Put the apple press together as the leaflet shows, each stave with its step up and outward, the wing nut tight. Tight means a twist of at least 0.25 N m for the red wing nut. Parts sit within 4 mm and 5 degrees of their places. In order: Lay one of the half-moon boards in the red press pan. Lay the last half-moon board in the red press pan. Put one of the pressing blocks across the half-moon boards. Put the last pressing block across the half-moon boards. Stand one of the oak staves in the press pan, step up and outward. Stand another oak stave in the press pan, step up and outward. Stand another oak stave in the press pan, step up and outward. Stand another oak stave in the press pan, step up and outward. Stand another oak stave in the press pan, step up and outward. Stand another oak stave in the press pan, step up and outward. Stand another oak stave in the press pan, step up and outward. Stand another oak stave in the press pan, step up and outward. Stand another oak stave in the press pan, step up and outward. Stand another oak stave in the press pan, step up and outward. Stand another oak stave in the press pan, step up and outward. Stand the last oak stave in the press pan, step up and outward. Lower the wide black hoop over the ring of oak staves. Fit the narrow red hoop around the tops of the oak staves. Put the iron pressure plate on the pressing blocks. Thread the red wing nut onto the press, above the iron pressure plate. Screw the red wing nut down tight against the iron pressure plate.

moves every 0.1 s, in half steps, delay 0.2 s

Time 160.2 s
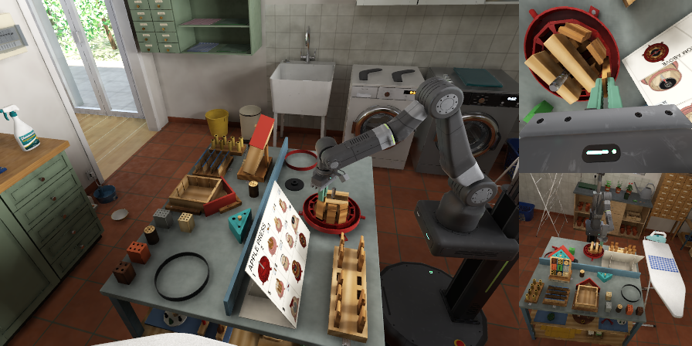C536 R556703478500600500430500429007e632593466

R504508498
R502508499
R503508501
R503510501
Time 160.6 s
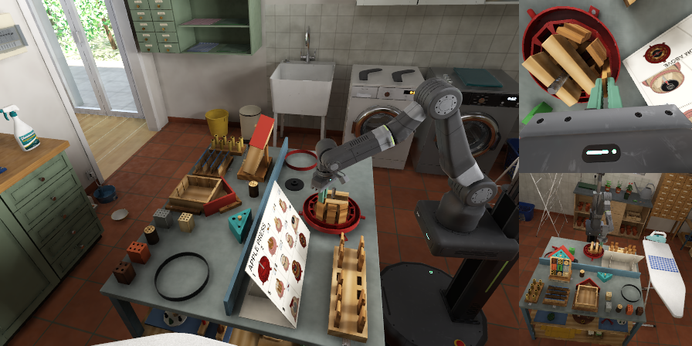C536 R556705478500600500430500429007e631594466

R502510499
R502508499
R502508499
R503508501498500501500
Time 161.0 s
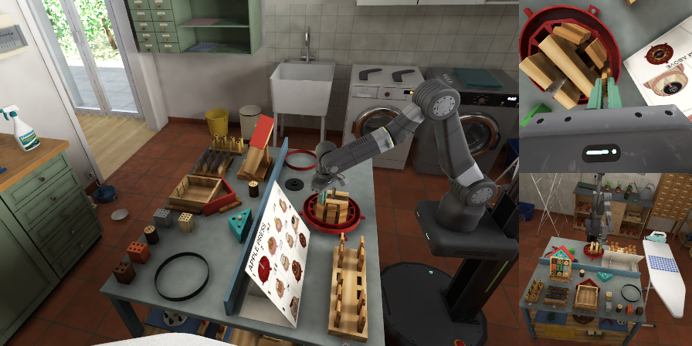C536 R556707478500600500430500429007e630594466

R503508501
R502508499
R502508499
R502506499
